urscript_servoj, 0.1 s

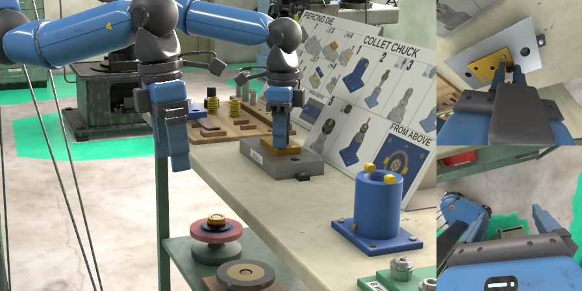R joints 8 19 88 1 -100 132, 574 -283 139, 13 -1 -99, 64 -76 9, 94. L joints -7 33 51 0 -83 14, 615 154 51, 0 0 -100, 13 -99 0, 21. Torso joints 830. Base. Camera 1061 -1270 489, -37 88 -29, 92 38 0
servoj([0.1405, 0.3402, 1.5298, 0.0099, -1.7436, 2.2991]) # right
rq_move(0) # right
servoj([-0.1154, 0.5732, 0.8818, -0.0021, -1.4552, 0.2421]) # left
rq_move(198) # left
set_torso([0.830])
set_base([0.000, 0.000, 0.0000])

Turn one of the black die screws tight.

servoj([-0.1144, 0.5708, 0.8860, -0.0015, -1.4584, 0.7209]) # left
